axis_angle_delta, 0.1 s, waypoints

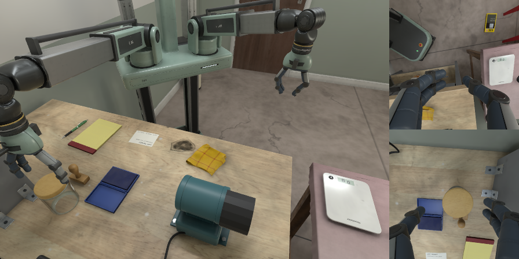R 617 -588 1038, 9 -5 -99, -61 -79 -1, 110, tips 0 -64 145, 12 63 146, -12 63 147. L 600 249 1062, 1 0 -100, 85 53 1, 30, tips 0 24 146, 12 -23 147, -12 -23 147. Camera 1083 -356 1482, -68 30 -67, 41 91 -2

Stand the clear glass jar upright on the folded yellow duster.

right position: -0.1 -1.2 0.0; rotation: -0.92 -0.36 -0.18 0.4; gripper: 11.1; thumb: 0.0 0.0 0.0; index: 0.0 0.0 0.0; middle: 0.0 0.0 -0.1
left position: -0.1 0.8 0.0; rotation: 0.31 0.95 0.05 0.1; gripper: 3.1; thumb: 0.0 0.0 0.0; index: 0.0 0.0 0.0; middle: 0.0 -0.1 0.0
